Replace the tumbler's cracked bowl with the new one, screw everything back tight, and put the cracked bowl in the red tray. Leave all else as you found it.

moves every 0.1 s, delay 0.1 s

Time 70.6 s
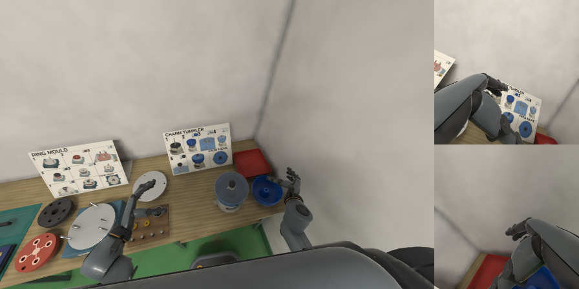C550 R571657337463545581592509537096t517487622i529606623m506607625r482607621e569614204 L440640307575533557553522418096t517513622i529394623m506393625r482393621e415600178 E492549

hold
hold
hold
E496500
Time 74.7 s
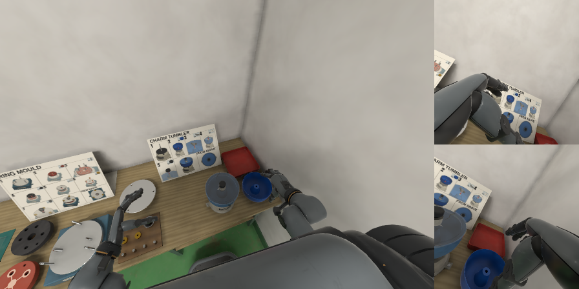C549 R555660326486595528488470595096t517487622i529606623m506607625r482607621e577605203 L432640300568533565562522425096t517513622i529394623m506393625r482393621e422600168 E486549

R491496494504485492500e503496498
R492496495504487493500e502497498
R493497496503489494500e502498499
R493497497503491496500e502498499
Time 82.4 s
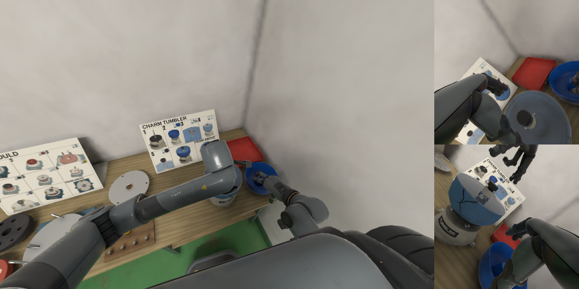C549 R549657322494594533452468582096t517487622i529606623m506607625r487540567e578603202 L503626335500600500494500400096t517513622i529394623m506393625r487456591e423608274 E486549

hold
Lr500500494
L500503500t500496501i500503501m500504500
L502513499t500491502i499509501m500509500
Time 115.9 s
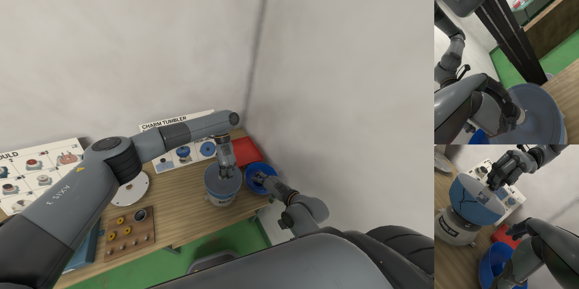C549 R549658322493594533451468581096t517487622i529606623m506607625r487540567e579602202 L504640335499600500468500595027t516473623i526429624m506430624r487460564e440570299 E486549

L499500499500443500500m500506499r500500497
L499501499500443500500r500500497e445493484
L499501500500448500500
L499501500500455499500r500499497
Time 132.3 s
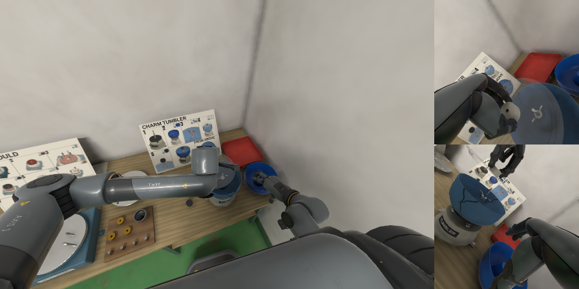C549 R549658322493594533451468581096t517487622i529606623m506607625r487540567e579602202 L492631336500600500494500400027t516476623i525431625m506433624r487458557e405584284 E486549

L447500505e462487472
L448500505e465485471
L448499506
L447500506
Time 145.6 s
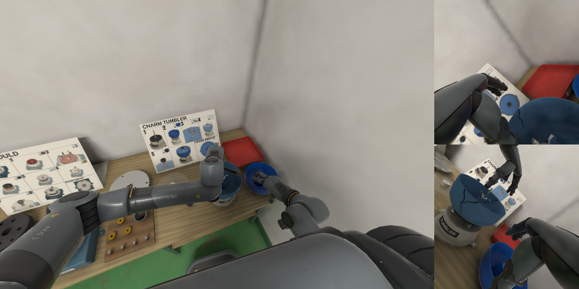C549 R549657322494594533451468581096t517487622i529606623m506607625r487540567e580602202 L500642351501596526495526404096t516513622i529394623m506393625r487460567e413597280 E486549

L502518501
L498510495
L496503491
L496500490
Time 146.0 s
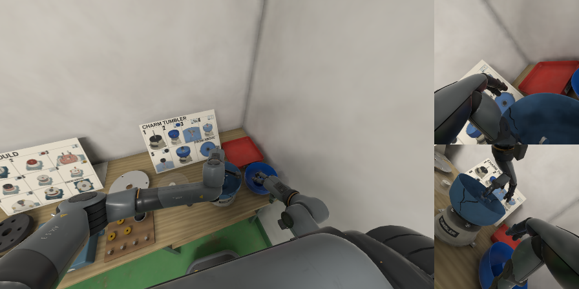C549 R549658322493594533451468581096t517487622i529606623m506607625r487540567e579602202 L501650352501596527495527404096t516513622i529394623m506393625r487460567e415599279 E486549

L498500490
L500500490
L502500490
L504500490
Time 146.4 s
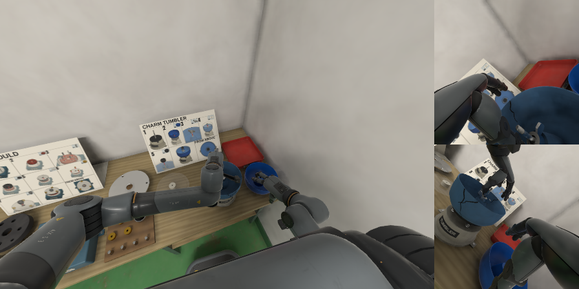C549 R549658322493594533451468581096t517487622i529606623m506607625r487540567e579602202 L500649348501596527495527404096t517510622i529394623m506393625r487460567e413600277 E486549

L505500492t501504499
L504499494
Lt501504499
hold
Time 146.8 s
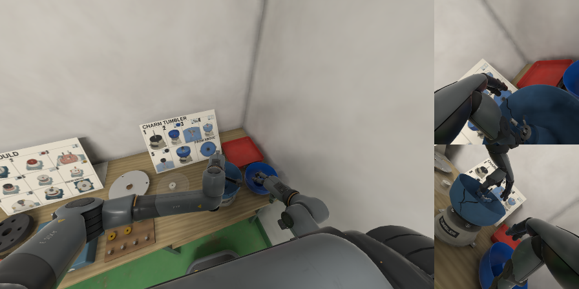C549 R549658322493594533451468581096t517487622i529606623m506607625r487540567e579602202 L501650345501596527495527404096t516512622i529394623m506393625r487460567e414601277 E486549

Lt502503499
L501500500t502502499
L504500498
L508499496
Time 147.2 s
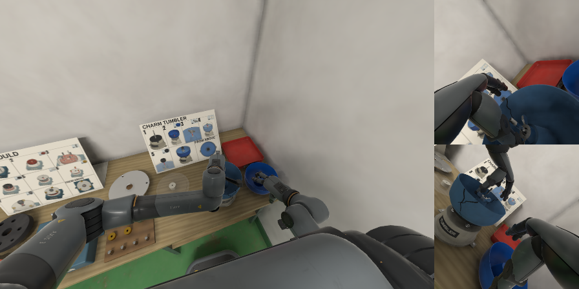C549 R549658322493594533451468581096t517487622i529606623m506607625r487540567e579602202 L501650345501596527495527404096t516514621i529394623m506393625r487460567e414601276 E486549

L511499496t502500500e507500504
L513500499
L515500503t503500500
L515500507t503500501
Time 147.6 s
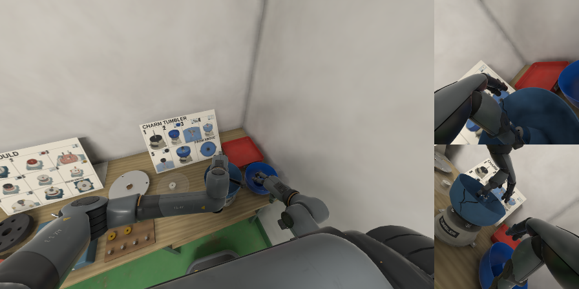C549 R549658322493594533451468581096t517487622i529606623m506607625r487540567e579602202 L505649344502596527494527404096t516514621i529394623m506393625r487460567e417601278 E486549

L513499513
L509500518t503497502
L501500520
L494499519t501495502
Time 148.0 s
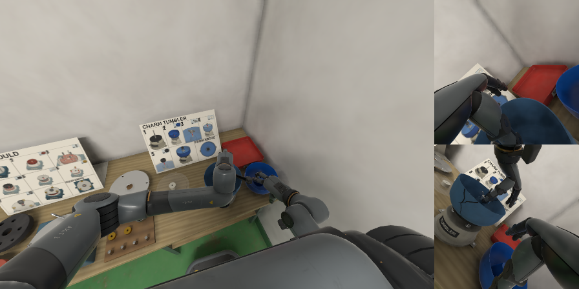C549 R549658322493594533451468581096t517487622i529606623m506607625r487540567e579602202 L510649349501596526494526404096t518516621i529394623m506393625r487460567e423601281 E486549

L486499515e492494503
L481500508t498495501e486494500
R499500500 L479500499e482497495
L480500492t497498500e481499492
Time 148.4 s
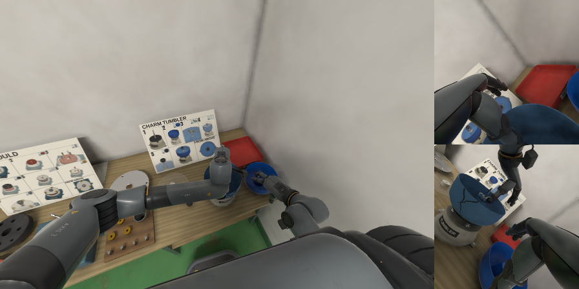C549 R549657322493594533451468581096t517487622i529606623m506607625r487540567e579602202 L506649355501596526495527404096t520512622i529394623m506393625r487460567e421599281 E486549

L485500485t496500500e483501491
L491500481t496502500e487502492
L499500480t496503499
L507501482t497505498
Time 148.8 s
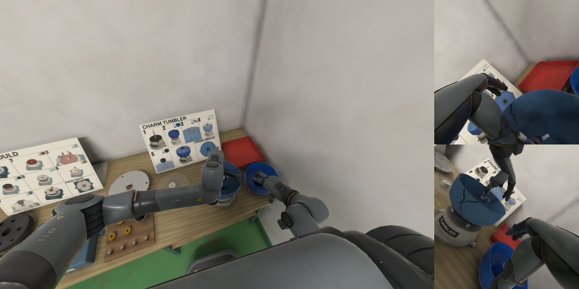C549 R549658322493594533451468581096t517487622i529606623m506607625r487540567e579603202 L500649350502596527495527404096t518508623i529394623m506393625r487460567e414599278 E486549

L514500486t498506498
L519499492t500506498
L520499500
R501500500 L520500507t503504499
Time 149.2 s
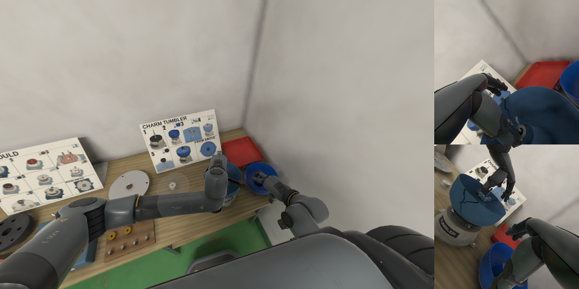C549 R549657322493594533451468581096t517487622i529606623m506607625r487540567e579603202 L504649344501596527495527404096t513512622i529394623m506393625r487460567e416601277 E486549

L516500514t504502500e517497510
L510499519t505499501
L501499521t505497502
L494499520t503495502
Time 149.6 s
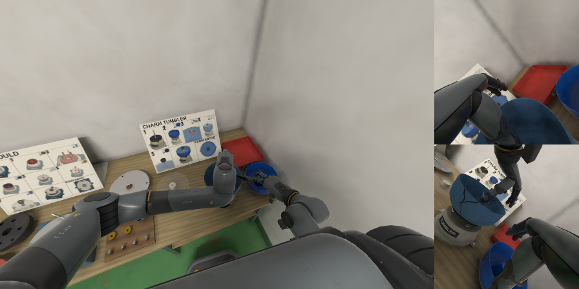C549 R549657322493594533451468581096t517487622i529606623m506607625r487540567e579603202 L510649348501596527494527404096t515518620i529394623m506393625r487460567e423601281 E486549

L486500514t501494502
L481500507t500494502
L479500499t499495502
R499499500 L480500492t498496501e480497494
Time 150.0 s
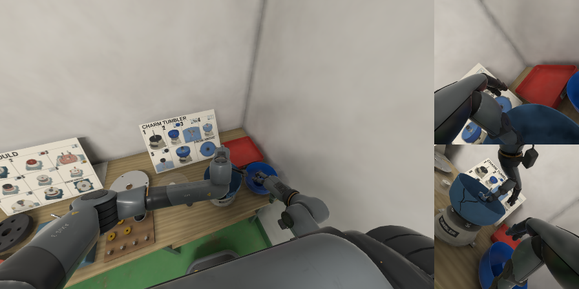C549 R549658322493594533451468581096t517487622i529606623m506607625r487540567e579602202 L506649355501596526495526404096t520514621i529394623m506393625r487460567e421599281 E486549

L485500486t496498500
R499500500 L490500482t495501499
L499500480t496504499
L507500481t497505499
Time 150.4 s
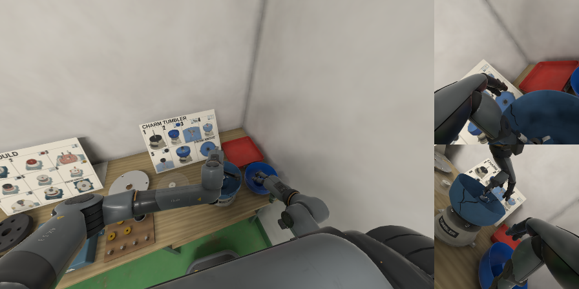C549 R549657322493594533451468581096t517487622i529606623m506607625r487540567e579603202 L499648350502596527495527404096t518507623i529394623m506393625r487460567e414599278 E486549

R501499499 L515500486t498506498
L519500492t499506498
L520500500t501505498e517501507
L520500507t503504499e518498509
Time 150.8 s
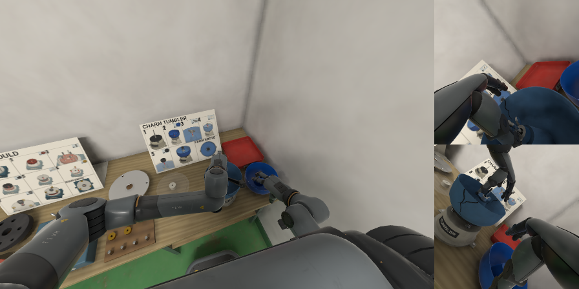C549 R549657322493594533451468581096t517487622i529606623m506607625r487540567e580602202 L504649344501596527495527404096t513512622i529394623m506393625r487460567e416602277 E486549

L516499514t504502500
L510499519t505498501
L501500520t504496502
L494500519t503494502
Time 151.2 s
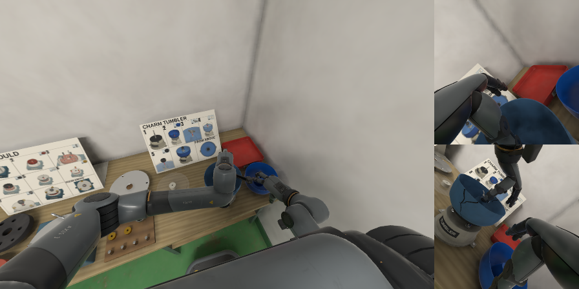C549 R549657322493594533451468581096t517487622i529606623m506607625r487540567e579602202 L510649348501596526494526404096t515518619i529394623m506393625r487460567e423601281 E486549

L486500514t502494502
R499500500 L481499508t500494502
L479499500e482496496
R499500500 L480500493t497497501e480497494
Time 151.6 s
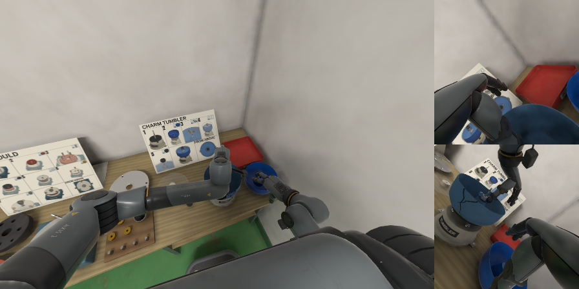C549 R549658322493594533451468581096t517487622i529606623m506607625r487540567e579602202 L507649354501596526495526404096t520514621i529394623m506393625r487460567e421600281 E486549

L485500486
L491500481t496501500
L499500480t496502499
L506500481t497504499
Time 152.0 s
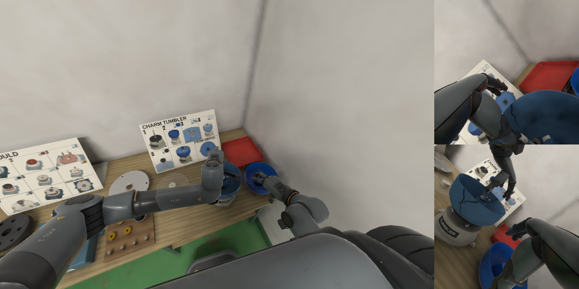C549 R549658322493594533451468581096t517487622i529606623m506607625r487540567e579603202 L500648350502596527495527404096t518508623i529394623m506393625r487460567e414600277 E486549

L515500485t498505498
L519500492t500506498
L520500500t501507498e517501508
L520500507t503505499e518498510
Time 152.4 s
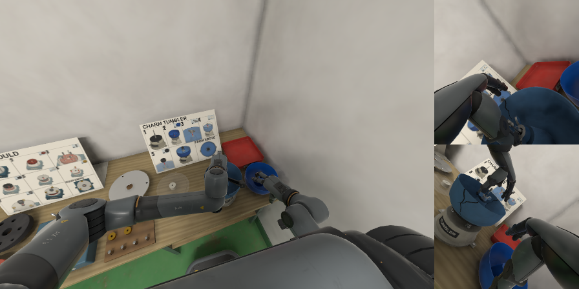C549 R549657322493594533451468581096t517487622i529606623m506607625r487540567e579603202 L503649344502596527495527404096t514509623i529394623m506393625r487460567e416602277 E486549

R501500500 L516499514
L510499519t505499501
L501500521
L494500519t503495502
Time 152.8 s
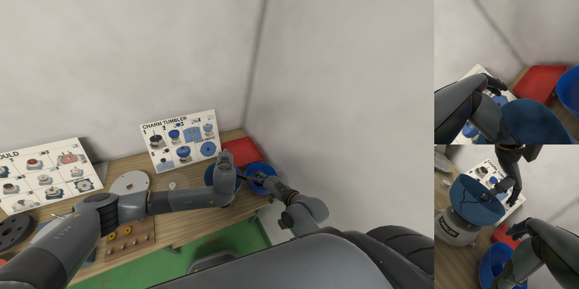C549 R549658322493594533451468581096t517487622i529606623m506607625r487540567e579602202 L510649349501596526494526404096t516518620i529394623m506393625r487460567e423601281 E486549

L486500514t501494502
L481499508t500493502
L479499499t498494502e482496496
R499500500 L480500492t497495502
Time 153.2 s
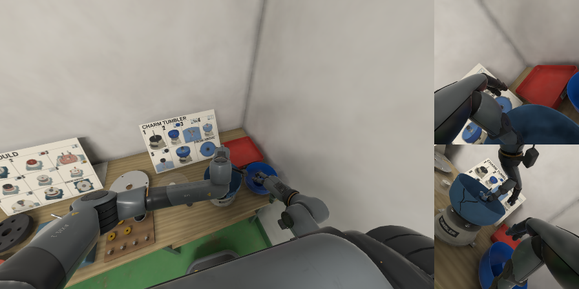C549 R549658322493594533451468581096t517487622i529606623m506607625r487540567e579602202 L506648355501596526495526404096t520514621i529394623m506393625r487460567e421600281 E486549

L485501486t496498501
L491500481
L499500480t497503499
L505500482t497505498
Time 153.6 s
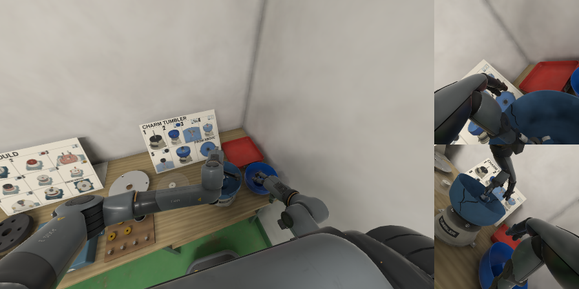C549 R549658322493594533451468581096t517487622i529606623m506607625r487540567e579603202 L500648350502596527495527404096t518507624i529394623m506393625r487460567e414600277 E486549

L511500487t498507498
L513500493t500504499
L512500498t501501500e509500505
R500500500 L510500500e508499506
